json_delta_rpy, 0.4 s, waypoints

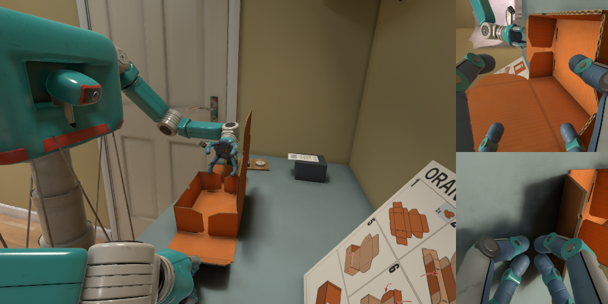R 475 -212 21, 4 71 -70, 65 52 56, 12, tips 0 -13 123, 12 0 123, 0 13 123, -13 0 123. L 465 148 115, 1 -97 -24, -71 16 -68, 92, tips 0 53 123, 53 0 124, 0 -53 123, -53 0 123. Base. Camera 605 -529 373, -16 94 -30, 98 18 2

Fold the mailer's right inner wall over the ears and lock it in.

{"right": {"position": {"x": -0.8, "y": 16.2, "z": 6.5}, "rotation": {"roll": 2.7, "pitch": 0.3, "yaw": 0.0}, "grip": 0.38, "thumb": {"thumb_x": 0.0, "thumb_y": -17.6, "thumb_z": 0.1}, "index": {"index_x": 17.9, "index_y": 0.0, "index_z": 0.2}, "middle": {"middle_x": 0.0, "middle_y": 24.0, "middle_z": -0.9}, "ring": {"ring_x": -17.8, "ring_y": 0.0, "ring_z": 0.1}}, "left": {"position": {"x": 1.3, "y": 1.0, "z": -8.2}, "rotation": {"roll": 0.0, "pitch": 0.7, "yaw": 0.2}, "grip": 0.75, "thumb": {"thumb_x": 0.0, "thumb_y": 2.5, "thumb_z": -0.7}, "index": {"index_x": 0.3, "index_y": 0.0, "index_z": 0.0}, "middle": {"middle_x": 0.0, "middle_y": -0.2, "middle_z": 0.4}, "ring": {"ring_x": -17.9, "ring_y": 0.0, "ring_z": -4.0}}}
